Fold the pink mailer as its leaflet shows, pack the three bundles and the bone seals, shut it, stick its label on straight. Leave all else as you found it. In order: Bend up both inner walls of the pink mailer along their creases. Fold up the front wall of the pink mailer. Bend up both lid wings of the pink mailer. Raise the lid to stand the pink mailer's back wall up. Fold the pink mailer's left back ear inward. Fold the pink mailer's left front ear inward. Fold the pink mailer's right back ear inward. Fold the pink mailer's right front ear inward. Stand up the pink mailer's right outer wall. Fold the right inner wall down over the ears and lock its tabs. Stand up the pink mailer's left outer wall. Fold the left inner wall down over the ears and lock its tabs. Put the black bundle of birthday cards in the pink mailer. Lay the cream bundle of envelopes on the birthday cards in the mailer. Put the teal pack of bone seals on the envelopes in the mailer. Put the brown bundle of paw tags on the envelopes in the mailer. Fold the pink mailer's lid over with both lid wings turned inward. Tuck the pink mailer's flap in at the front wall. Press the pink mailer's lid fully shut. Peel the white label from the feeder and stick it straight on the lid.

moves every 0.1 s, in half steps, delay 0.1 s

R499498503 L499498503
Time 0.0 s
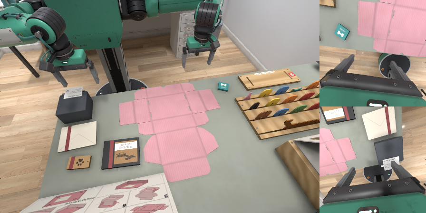C553 R423605356500600500401500487110e331562365 L542617395500600501401500487110e569578482

R499496503 L499494503
R498486501e502490499 L498486501e501486496
R496474501e502478499 L496474501e501472496
R497462503e502464499 L496462501e499458498
R497456503e502460499 L497452503e499456498
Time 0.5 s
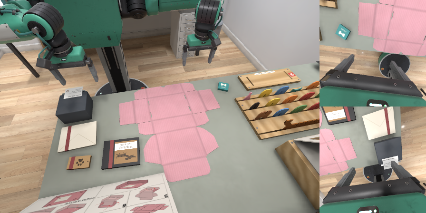C553 R423602356500600500401500487110e332560365 L542614395500600501401500487110e569575482

R499444503e504454501 L499442503e501452496
R498448501e504456499 L499448503e501454496
R498452501e502456499 L498452501e501452496
R498456501e502456499 L498454501e499452498
R497458503e502460499 L498456501e499454498
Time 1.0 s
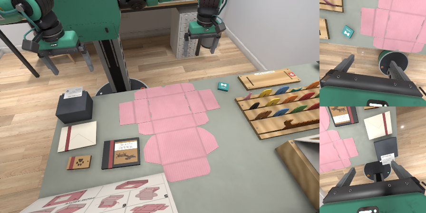C553 R423589356500600500401500487110e332548365 L542601395500600501401500487110e569564482

R497458503e502462499 L497456503e499458498
R498456501e502462499 L497456503e501458496
R498458501e504462499 L499458503e501456496
R499458503e502460499 L498458501e499454498
R497460503e502462499 L498458501e499458496
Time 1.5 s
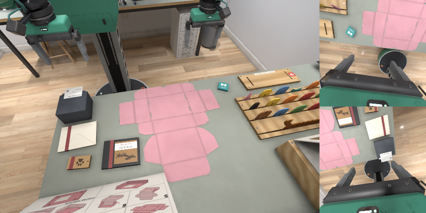C553 R423579356500600500401500487110e332537365 L542590395500600501401500487110e569553482

R497460503e502464499 L496460501e501460496
R496460501e502464499 L497462503e499458498
R498462501e502464499 L499460503e499458498
R499462503e502466499 L499460503e501460497
R497462503e504464499 L497462503e501460496
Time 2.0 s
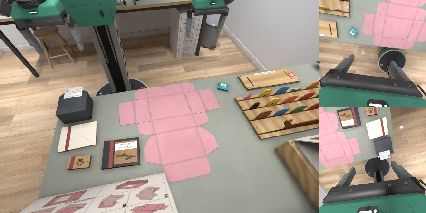C553 R423569356500600500401500487110e332527365 L542581395500600501401500487110e569543482

R497458503e502462499 L496456501e501456496
R496458501e502462499 L496456501e501456496
R499464503e502464499 L499462503e499458498
R498474501e501470497 L499472503e500462500
R499484503e501482497 Le499476498
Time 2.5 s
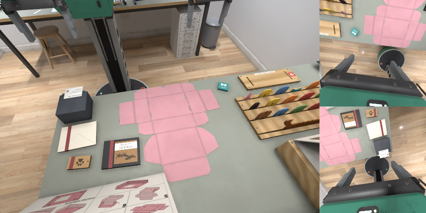C553 R423560356500600500401500487110e331517365 L542571395500600501401500487110e569533482

hold
hold
L496494501
hold
R497498503500500500470 L497496503500500500470
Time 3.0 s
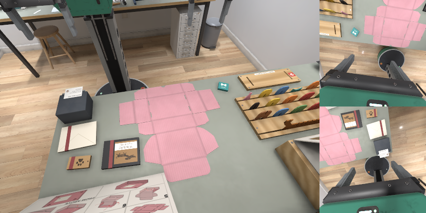C553 R423558356500600500401500487110e331515365 L542570395500600501401500487110e569530482

R485504507 L481500500
R466514511 L454506496
R442526517 L422512492
R425536521 L395518488
R418540525 L384520486
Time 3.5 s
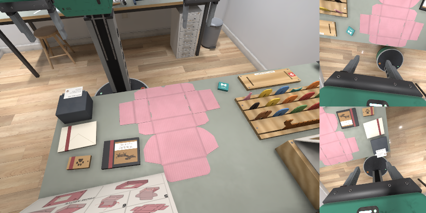C553 R415562359500600500401500487080e325517366 L531572393500600501401500487080e569527479

R418540527 L382520486
R420540526 L384522486498500501500
R420540526e421522528 L384522486
R418540527 L384522486
R416542528 L382520486
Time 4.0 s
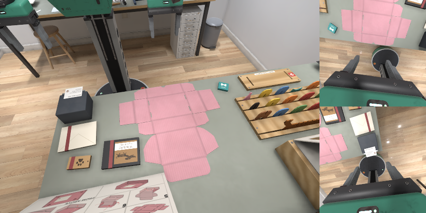C553 R395573365500600500401500487080e305524371 L501578389501600500401501487080e565515459

R416542526 L382520486e448456389
R418540525 L382522486e440458387
R430536523 L397520488e440470400
R446528520 L419514491e449482422
R468514513 L452506495
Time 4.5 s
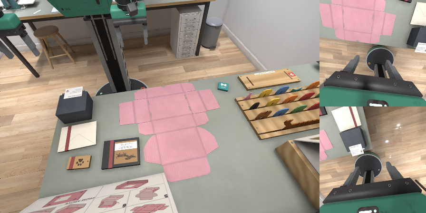C553 R375584371500600500401500487080e285530382 L473584386501600500401501487080e552505431

R488504508 L480502498
hold
hold
hold
L499498503
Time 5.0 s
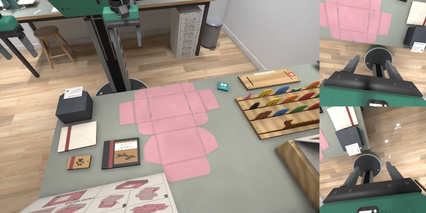C553 R372585372500600500401500487080e281531385 L469585385500600500401500487080e548503426

hold
R499498503 L499496504
R499496503 L499496504
hold
hold
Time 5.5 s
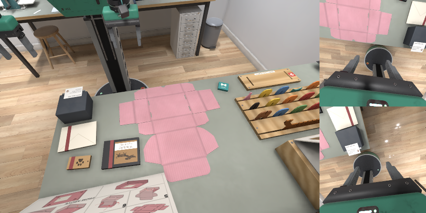C553 R372585372500600500401500487080e281531385 L469585385500600500401500487080e548503426

hold
B501503500
B504510501
B507521502
B511532503
B515542503
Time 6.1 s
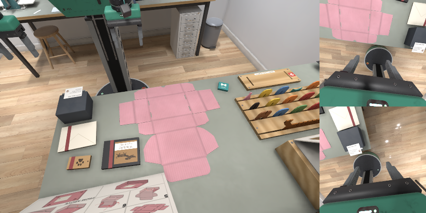C553 R375585372501600500401501487080e285531384 L472584385501600500401501487080e552503425

B518550504
B520557505
B521561506
R499498504 B523565506
B523566506
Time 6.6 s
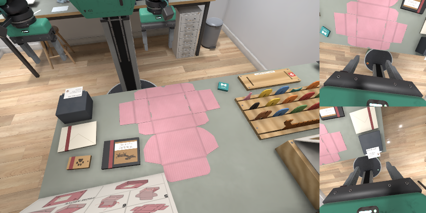C553 R402585366500600500401500486080e314531377 L498585380500600500401500485080e581503422

B523565506
B521562505
B520558505
B517550504
B515543504
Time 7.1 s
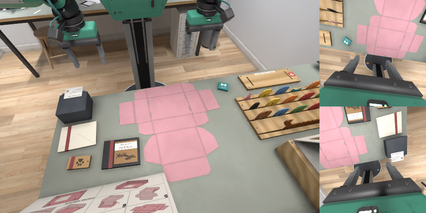C553 R442585359500600500401500484080e350531368 L539585375500600500401500483080e616503419

B512534503
B509523502
B505512501
hold
hold
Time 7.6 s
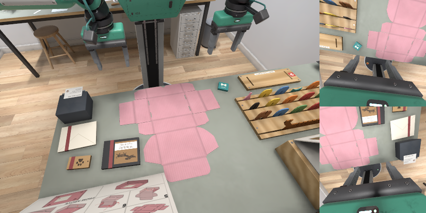C553 R460585356500600500402500483080e367531364 L556585373500600500402500482080e633503417

hold
hold
hold
hold
hold
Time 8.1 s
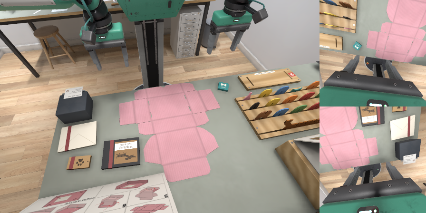C553 R459585356500600500402500483080e368531364 L556585373500600500402500482080e633503417

hold
R497526499 L500526500
R499556496499500498500 L503556495499500503500
R499588492 L505586490
R500602487501500497500 L504600488499500503500e496546470
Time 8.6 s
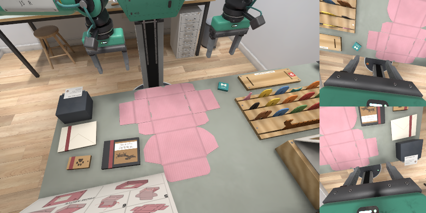C553 R459588355500600500402500483080e367534364 L556588373500600500402500482080e633506415

R498610488501500496500 L503610491499500504500e494548468
R497610491 L503608491
R497612491499500496500e505548503 L505608490499500503500e498576473
R499612490e509546501 L504610488497500503500e501590483
R499610490e511550501 L505610490497500505500
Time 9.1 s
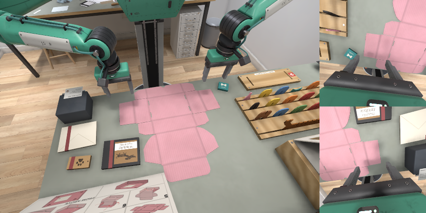C553 R459618352503600501402503483080e368548365 L557618369497600500402497482080e632521408

R500606494499500498500e511548501 L504606492
R497588497 L501588497
R497566499 L500566500
R498542501 L500542500
R501528504 L501528502e497530499
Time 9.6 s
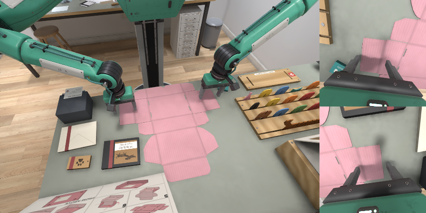C553 R459643350504600501402505483080e371559365 L558643367495600499402495483080e630537403

R501514502 L499514503
R499512503499498498500
hold
hold
R519508506 L483504499
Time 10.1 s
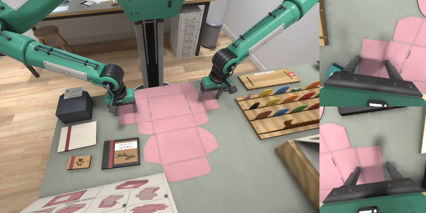C553 R459646350503600500402503482080e372560365 L558646367496600499402496483080e629541403

R535504511 L470504499
R533502512 L468502500
R520500508 L477500501
R520496508499500498500 L479494501499500504500
R520490508499500503500 L479488501500500500500
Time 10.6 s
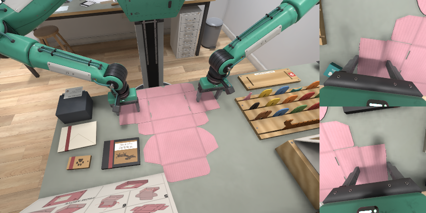C553 R462646351503600500402503482082e374561364 L556647367499600500402499482084e627541401

R520488508498498513506 L479484501503500489506
R520484508497498522500e558492464 L477484499504500480500
R521484508496498527500e573492459 L477486499505500475500
R523486507494500527500e576498462 L477486499506500473500
R523488507494498527500e577500466 L474488498506502473500
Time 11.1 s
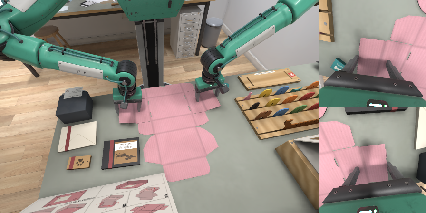C553 R462643351486599497403486482083e384559357 L556644367514599503403514482084e619539392

R521492508497498522500 L477492499503502478500
R501504504501498491500 L497504503499500509500
R479518499509500457500 L519516506494500544500
R477524499512500439500 L521520506488500561500e617516605
R487516500510500446510 L510514505488500554500e590514593
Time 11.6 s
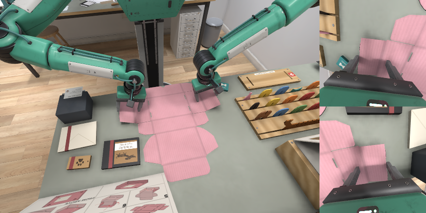C553 R462643351479598496404479482080e386559356 L556644367521598505404521482080e618538391

R505506503506500466500 L492504501492500534500
R516500503501500485497 L482500497496500514500
R516498503 L484500497
R507498502500500500500
hold
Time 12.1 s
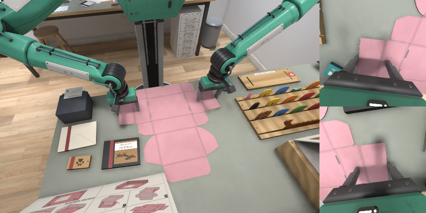C553 R461645351504600501402505482081e373561364 L556646367496600499402496482082e629541402

hold
R508498504
hold
hold
L487488500
L483476499
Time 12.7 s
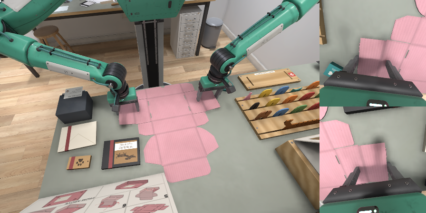C553 R461645351504600501402504482081e373561364 L556646367497600499402497482082e628541402

L479468499
L475466500
L472468499
L468472498
L461480496
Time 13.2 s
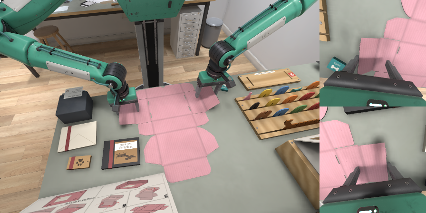C553 R462645351504600501402504482081e373560364 L552638366497600499402497482081e628537401

L456490494
L456512494e468512466
L459534497e463524464
L472548499e472528473
R501498502 L487544500
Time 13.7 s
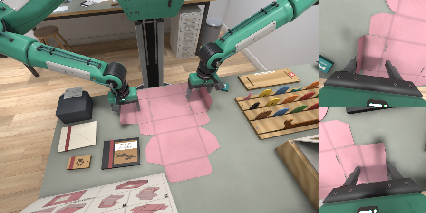C553 R462645351505600501402505482080e373560364 L542641365496600499402496482080e621539394

R508486504 L496524499
R515480506
R518472504
R521468506
R525468506
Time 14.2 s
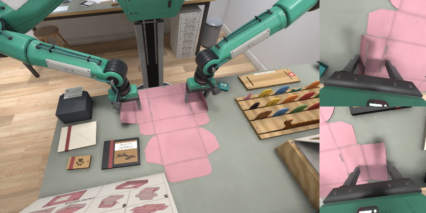C553 R464641351504600501402504482081e374559363 L541645364497600499402497482081e618542392

R528470508e516486484
R534478508
R540486508
R541510510
R539534510 L499498503
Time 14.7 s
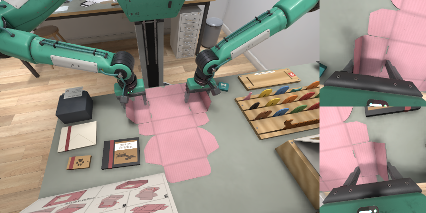C553 R472635353505600501402505482080e379557359 L541645364496600499402496482080e618543392

R526548508
R509548503 L505498503
R478516497 L525488506
R454496494 L547476510
R440454490e440464524 L559454512
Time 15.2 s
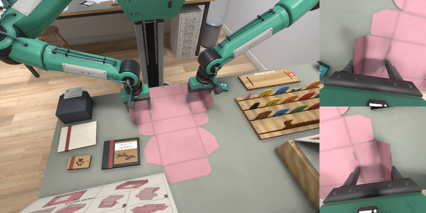C553 R473643353504600501402504482080e384563358 L544644365495600499402495482080e620542394

R443430493500498500514e444450521 L557434513500502500514
R468418504497492505500e474450504 L532420506499508496500e524446528
R500422519495480510487 L500422494496518495519e498448501
R529452543494458513500 L470452474489538499500
R545486565493436511500 L455486460482558508500
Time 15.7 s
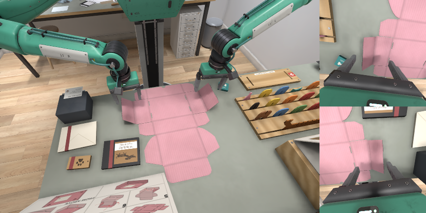C553 R466626354501600498404500472073e374552361 L552627365497600497400496491100e629531403

R554508579492424509500 L447506454477570514500
R557510584492420507500e582508462 L443510456476572516500e481514481
R557514584492420507500e593508463 L442516458476572516500e479516480
R556516581492420507500e598510466 L443524460476574516500e479522475
R561526570492422507500e606516471 L444532464476574516500e477530476
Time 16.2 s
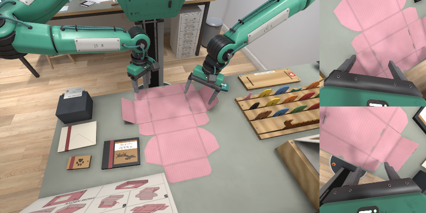C553 R480628374498599490444490418070e394553351 L538629354478596485416489553100e625532398

R567534564492420507500e616516476 L444536464476574516500
R569540555492422507500e615514483 L447540467476574516500
R565544550493428504500e607514492 L453544471476572516500
R546544537495448504500e575518498 L464540480479560513500
R526538523496470501500 L477534489484542509500
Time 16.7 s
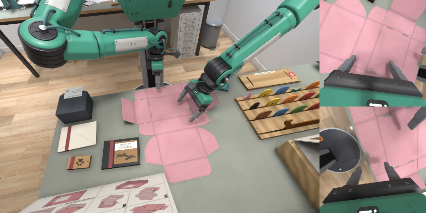C553 R497638389502598482509482402070e423557346 L525640345455589489468496595100e618541391

R509522510498486501500 L488526496491522505500
L494522500497508503500
L496518501
L499514503
L501512504
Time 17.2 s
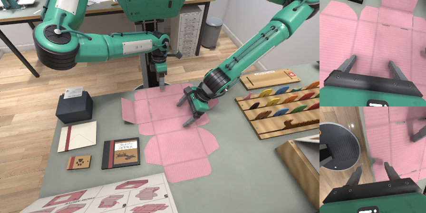C553 R499642391503598481518481404070e429559346 L522645343450586491482500598100e617549391

R498502501 L502514506
R500506500 L506512519
R500512500 L513512534
R501518502 L519512544
R499520503 L519512544e515492512
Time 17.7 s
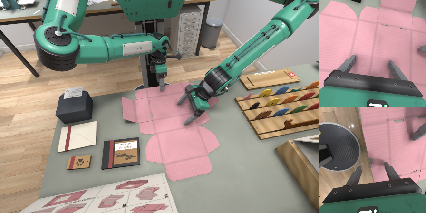C553 R499644391503598481518481403070e429560347 L524645346449586491482500598100e618549393

R499512503 L513512534e509496508
hold
hold
hold
L501492508
L500478506
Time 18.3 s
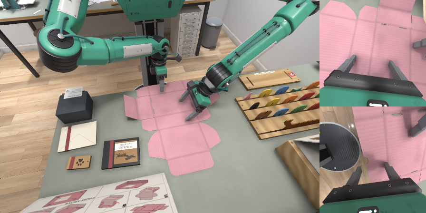C553 R499646391503598481518481403070e429562347 L526645351450586491482500598100e621548395

L497480492
L496500482
L495518485
R498500501 L496524495
L498516501
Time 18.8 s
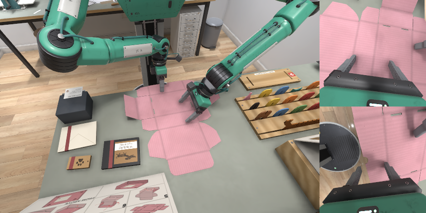C553 R499646391503598481518481403070e429562347 L525645348450586491482500598100e620548394

L501512504
hold
hold
R501498477 L501514502
R501496458 L501516497
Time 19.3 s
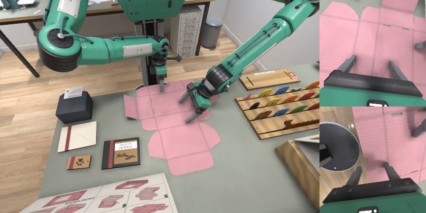C553 R499646391503598481518481403070e429562347 L525646348450586491482500598100e620549394

R501490464496502499500
R501484483493500498500
R503474489491500497500
R503468489491500497500
R504466486496502499500
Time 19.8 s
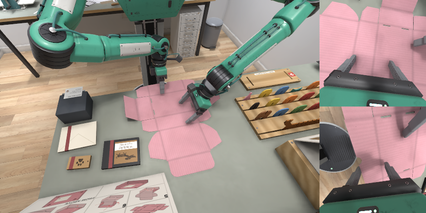C553 R499642385504597478518477404071e427559346 L526646347450586491482500598100e620549394

R505468484504502501500
R504470480513502502500e481466494
R505474475518502503500
R504474473520500502500
R504476473520500502500
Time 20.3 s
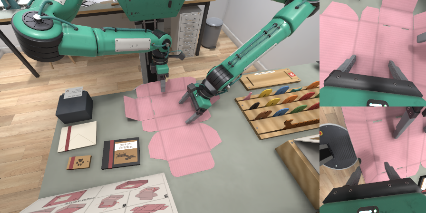C553 R500635381502599487518487402070e424552345 L526646347450586491482500598100e620549394

R506478466513502502500 L499514503
R506484462
R508492460
R505500458
R505510458
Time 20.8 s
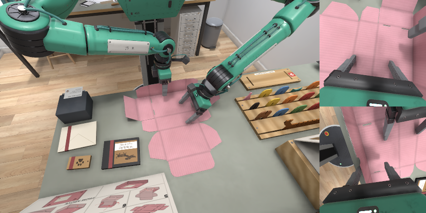C553 R502632372501600495518495402070e420548345 L526646347450586491482500598100e620549394

R506516460
R505524463e504506501
R504528467 Le491502492
R503532472
R503532476
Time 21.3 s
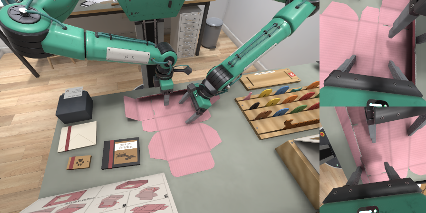C553 R503637363501600495517495402070e419548345 L526646347450586491482500598100e620549394

R501532483
R500532487
R498530488496500499500
R499526490
hold
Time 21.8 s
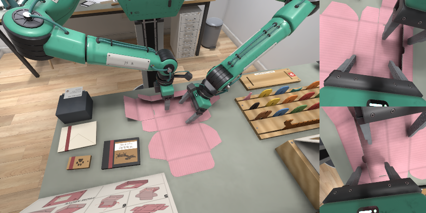C553 R504640360501600497518497402071e419551345 L526646347450586491482500598100e620548394

R498518494
R497496503
R495472516
R492454528
R492446539 L501512502
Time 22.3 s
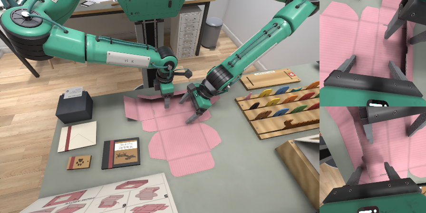C553 R504637362501600496518496402070e419550345 L526646347450586491482500598100e620548394

R491444543e499466496 L501498502
R490446535500504500500 L503482501501496497470
R485456492502526499500 L513466494508476493500
R479472444503552497500 L527456487516452491500
R476488413505566496500 L536460475522438489500e498452494
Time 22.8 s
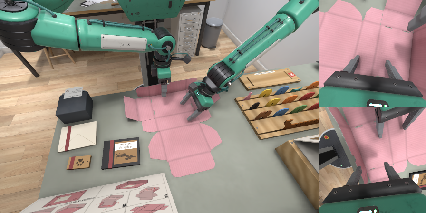C553 R501625367501600495511495401070e417543344 L527643347452587490475498597079e620545394

R476502403505570496500 L537470467523432488500
R479514399505572496500 L538484456525430486500
R481522399503572497500e483520506 L539496451525430486500
R484524400503572495500e489516504 L539502447523430488500
R486524401503572495500 L539502445523430488500e467494471
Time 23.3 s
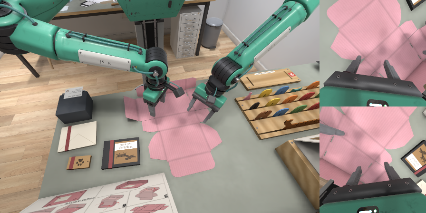C553 R496627340501600499445500416070e407546346 L538636335473595485420486559070e618536391

R485524402503572495500 L539502447523430488500e460496467
R485526402503572497500 L537504448523432486500e455498464
R485540410503570497500 L537516452523434486500e455512464
R488548420501564497500 L532526456522438489500
R491552446501544497500 L522536472514456491500
